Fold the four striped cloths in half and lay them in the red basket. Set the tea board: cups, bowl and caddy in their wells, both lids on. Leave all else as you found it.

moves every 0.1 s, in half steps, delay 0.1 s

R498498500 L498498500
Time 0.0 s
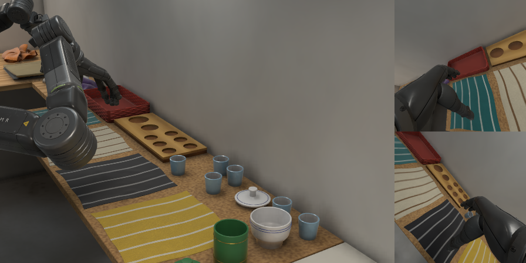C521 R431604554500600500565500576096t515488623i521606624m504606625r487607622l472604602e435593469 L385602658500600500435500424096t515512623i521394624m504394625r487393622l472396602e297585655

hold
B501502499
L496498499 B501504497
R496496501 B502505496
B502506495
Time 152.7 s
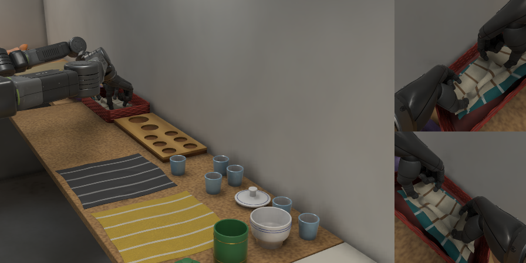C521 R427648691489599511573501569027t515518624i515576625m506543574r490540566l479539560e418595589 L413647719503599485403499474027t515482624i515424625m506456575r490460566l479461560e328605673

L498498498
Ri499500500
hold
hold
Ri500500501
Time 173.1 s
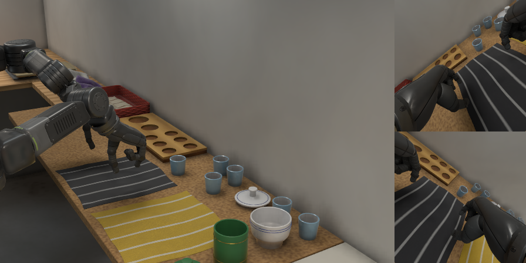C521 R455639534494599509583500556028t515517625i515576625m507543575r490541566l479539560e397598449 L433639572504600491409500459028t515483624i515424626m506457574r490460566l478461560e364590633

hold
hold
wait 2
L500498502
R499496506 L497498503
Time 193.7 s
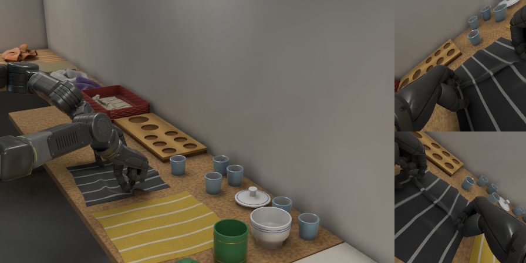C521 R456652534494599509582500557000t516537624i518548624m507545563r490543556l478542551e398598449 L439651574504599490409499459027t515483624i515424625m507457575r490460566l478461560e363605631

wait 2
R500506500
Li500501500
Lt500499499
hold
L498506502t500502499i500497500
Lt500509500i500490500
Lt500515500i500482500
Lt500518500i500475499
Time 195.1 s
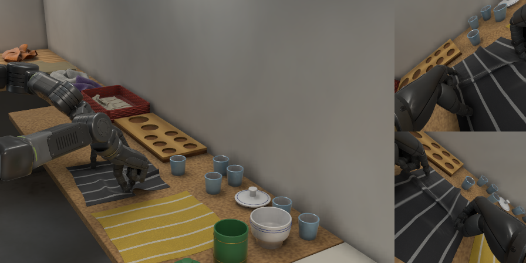C521 R456652534494599509582500557000t516537624i518548624m507545563r490543556l478542551e398598449 L438652574504599490409499459067t515505624i516388621m507457575r490460566l478461560e363605631

Li499511504
Lt499502500i499511504
hold
Lt499498501i500502501
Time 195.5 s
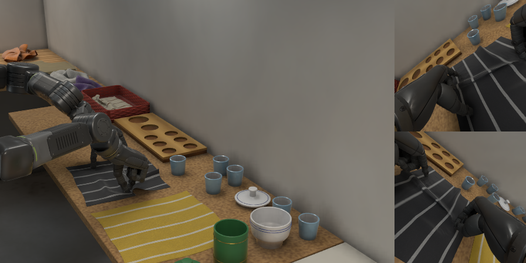C521 R456652534494599509582500557000t516537624i518548624m507545563r490543556l478542551e398598449 L438652574504599490409499459063t515505625i515397625m507457575r490460566l478461560e363605631

L498506500t500488501i500510502m500500498r500499498l501499498
Lt500479501i500518504m500500497r500500497
L498504502t500477500i500519503m500500497r500500497l501499497
L496506501500498500500t501483500i501514502m500500497r500500497
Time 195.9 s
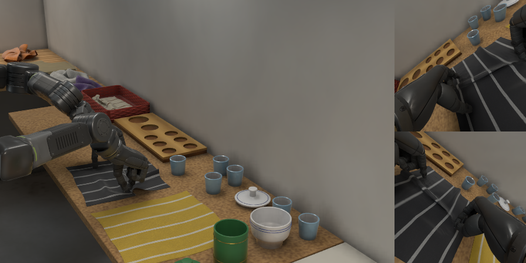C521 R456652534494599509582500557000t516537624i518548624m507545563r490543556l478542551e398598449 L438651574504599490409499459043t515491626i515409628m507456572r490460563l479460557e363605631

Lt500491500i501508501m500500497r500500497l500500498
L498506502t500497499i500503500m500500497r500500497l500500498
L498506502t500500499i500501499m500500497r500500497l500500498
L498504502t500502499i500499499m500500497l500499498
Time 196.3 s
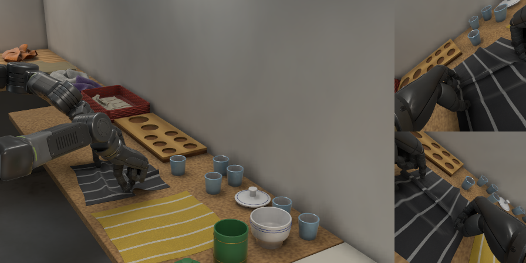C521 R456652534494599509582500557000t516537624i518548624m507545563r490543556l478542551e398598449 L438651574504599490409500459040t515488625i515410627m507456568r490460560l479460555e363605631

L496504501t500502500i500500499m500500497r500499499
Lt500501500m500500499
Lt500502500m500500502r500499501l500500501
L498504500t499502500m500500503r500500503l500501502
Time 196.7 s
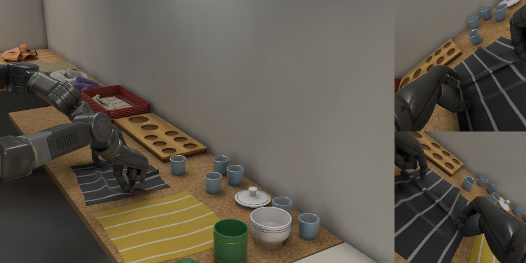C521 R456652534494599509582500557000t516537624i518548624m507545563r490543556l478542551e398598449 L438651574504599490409499459040t516488625i516408626m507456567r490459559l478459554e363605631

L496504499t499503500m500500504l501501503
Li499500500r500500503
Lm500500503l500500502
Lr500500502
Ll500500501
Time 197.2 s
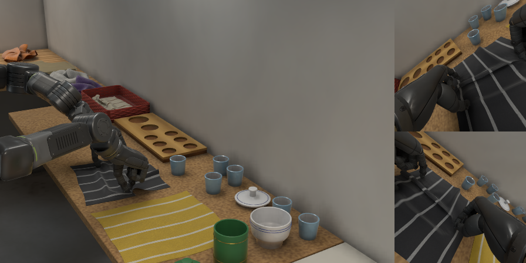C521 R456652534494599509582500557000t516537624i518548624m507545563r490543556l478542551e398598449 L437651574504599490409499459040t515487625i515408626m507456572r490459564l479460557e363606631

Lm500500501
Lt500504500r500500501l500501501
hold
L498504502502500498500
L498502502503500495500m500500501
L494500499507500489500i500500499
L493498496508500481500t499504500
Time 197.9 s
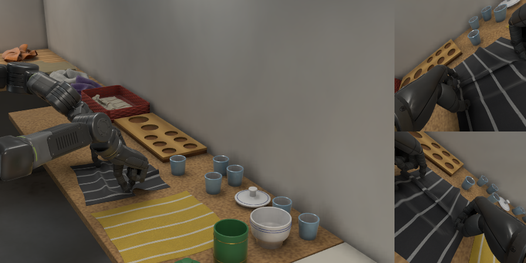C521 R456652534494599509582500557000t516537624i518548624m507545563r490543556l478542551e398598449 L437651574507599492409503459040t516487624i515408626m507457573r490459565l478461558e363605632

L491500496512502476500t499516500i500497500m500500501r500501501l501500501
L489500495512500474500t499524499i500493500
L487504495511500478500t499527497
L485510493507500485500t499529495
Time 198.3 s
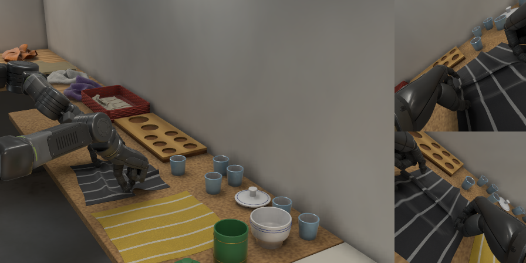C521 R456652534494599509582500557000t516537624i518548624m507545563r490543556l478542551e398598449 L437649573524597500411522459046t516490626i515401625m507457574r491460566l479461559e363605633

L482512490t499531493
L480512489t499533492
L478512489t499535491
L476512486t499534489
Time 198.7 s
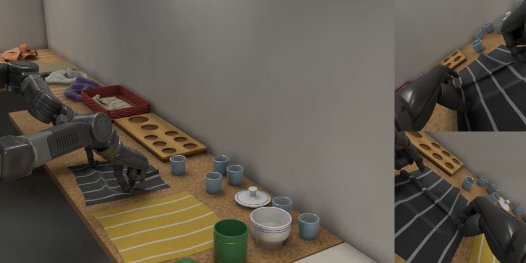C521 R456652534494599509582500557000t516537624i518548624m507545563r490543556l478542551e398598449 L435649572526597500412524460055t515499626i515401625m507457574r491460566l479461559e363605633

L474512486t499531489
L475510484
L475508484t500516493
L476506486t499507496
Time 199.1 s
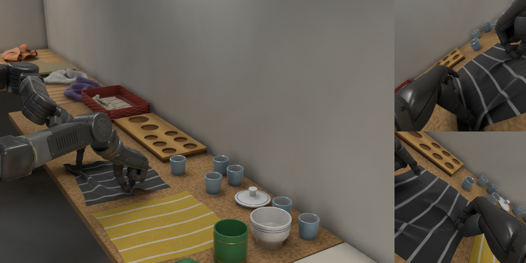C521 R456652534494599509582500557000t516537624i518548624m507545563r490543556l478542551e398598449 L430649570525597500412523460078t515522619i515401625m507457574r491460566l479461559e363606632

L478506487t499502499
L480508487t499500500
L484510490t499499500
Lt501500500
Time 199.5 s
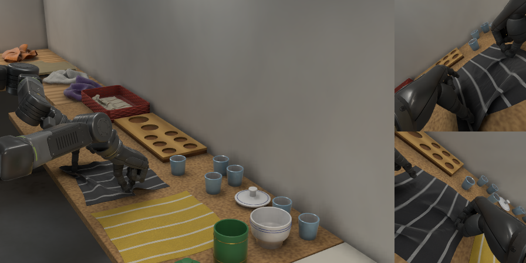C521 R456652534494599509582500557000t516537624i518548624m507545563r490543556l478542551e398598449 L428649568525597500411523459070t514514622i515401625m507457574r491460566l479461559e363607631

Lt501500499
Lt501500499
hold
Lt501503498
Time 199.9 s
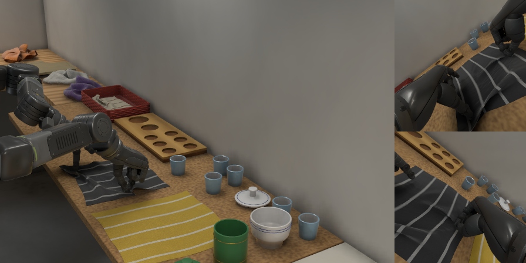C521 R456652534494599509582500557000t516537624i518548624m507545563r490543556l478542551e398598449 L428649568525597500411522460066t514510623i515401625m507457574r491460566l479461559e363607631

hold
Lt502503498
Lt502502498
L500498502500500500500t502503498
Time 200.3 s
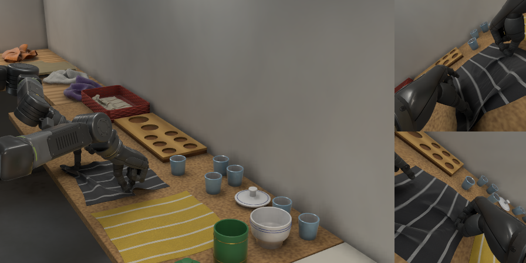C521 R456652534494599509582500557000t516537624i518548624m507545563r490543556l478542551e398598449 L428649568525597500411523460065t514509622i515401625m507457574r491460566l479461559e363607631

L498492500t502503499e500506498
L498486500500502498500e498510498
L498480500t499499502e498512498
L500478502t499496503e498508498
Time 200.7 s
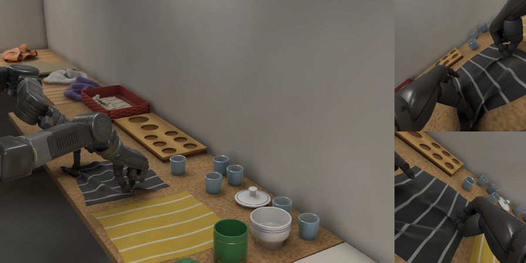C521 R456652534494599509582500557000t516537624i518548624m507545563r490543556l478542551e398598449 L427647567525597500411523461066t516510624i515401625m507457574r491460566l479461559e362608631

L500486502500500500500e501506496
Lt499497500
L500498502t500498500
hold
Lt500498500i500501500
L500498502500500502500t500493500i500506500
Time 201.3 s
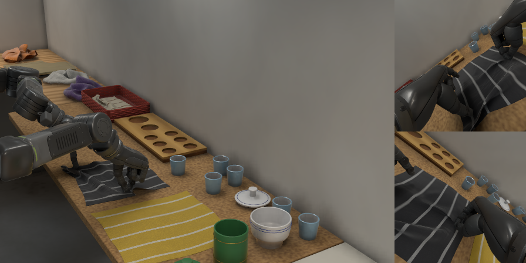C521 R456652534494599509582500557000t516537624i518548624m507545563r490543556l478542551e398598449 L427645567525597500411523461060t515505624i515402625m507457574r491460566l479461559e362609631

L502496502t500488500i500512500
L503492505497500505500t500487500i500511500
L503490505496500507500t500487500i500511500
L503492507496500509500t500488500i500512500
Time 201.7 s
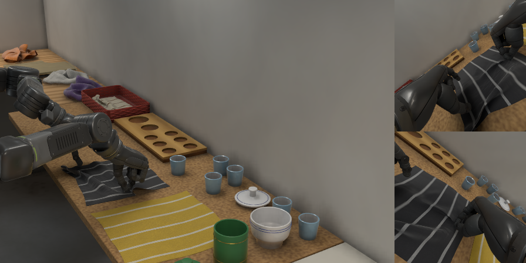C521 R456652534494599509582500557000t516537624i518548624m507545563r490543556l478542551e398598449 L428644568522598498410519460040t515491624i515415625m507457574r491460566l479461559e362609632

L501494504496500509500t500496500i500504500
L501494504494500509500t501487499i502513499m500500498r499499498l500499498
L503496505496500509500t500498500i500503500m499500500r499500501l500500501
L503498505496500509500t500501500i500502500r500500501l500500501
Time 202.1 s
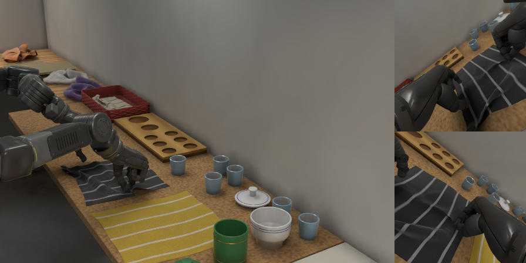C521 R456652534494599509582500557000t516537624i518548624m507545563r490543556l478542551e398598449 L428643568516599496409513460022t515479624i516428625m506457573r490460565l479461559e362609632

L502498502496498507500t499503500i499497500e503486497
L500500500496500507500m500500501e504480499
L502502502496500509500t500499500e504478499
L502506502496500509500
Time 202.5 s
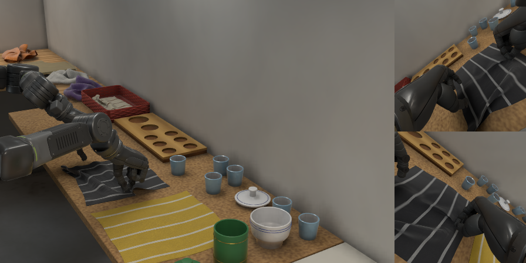C521 R456652534494599509582500557000t516537624i518548624m507545563r490543556l478542551e398598449 L428644568510599493409506459027t515482624i515425625m506457574r490460566l479461560e363606632

L502508502496500509500
L500510502496500507500
L500508502496500507500
L500506502
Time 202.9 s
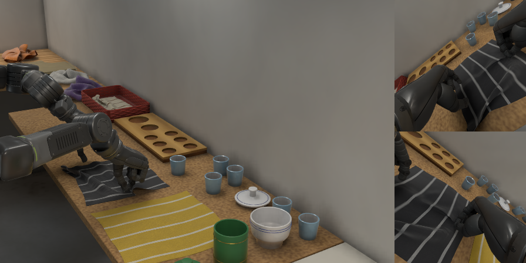C521 R456652534494599509582500557000t516537624i518548624m507545563r490543556l478542551e398598449 L428645569504599491409500459026t515482624i515425625m506457574r490460566l479461560e363606632

hold
hold
hold
L502502502
L502512502
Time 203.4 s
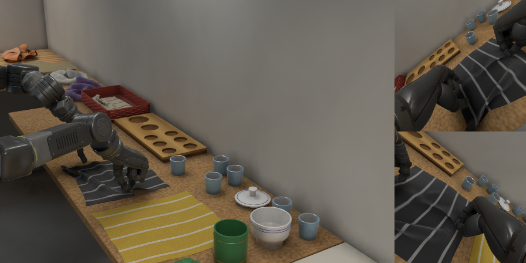C521 R456652534494599509582500557000t516537624i518548624m507545563r490543556l478542551e398598449 L428646569504599490409499459026t515482624i515425625m506457574r490460566l479461560e363607631

L502526500
L502534500
L502532500
L500522502
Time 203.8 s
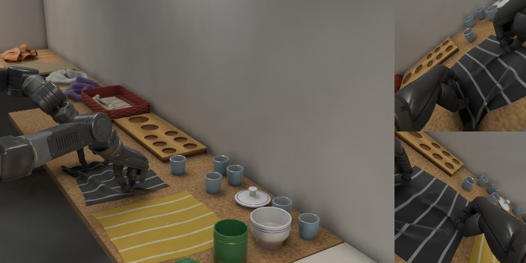C521 R456652534494599509582500557000t516537624i518548624m507545563r490543556l478542551e398598449 L429651568504599490409500459026t515482624i515425625m506457574r490460566l479461560e362610631

L500514502
L500512502
L500508502
Lt500500501i500499501
L500506502
hold
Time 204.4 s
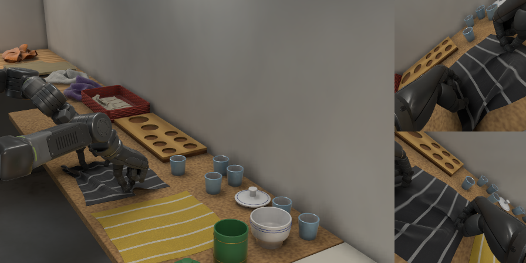C521 R456652534494599509582500557000t516537624i518548624m507545563r490543556l478542551e398598449 L428651568504599490409500459026t515482625i515425625m506457574r490460566l479461560e362610631

Li500498500
hold
hold
Lt501500500
hold
L500506502500500502500i500498500
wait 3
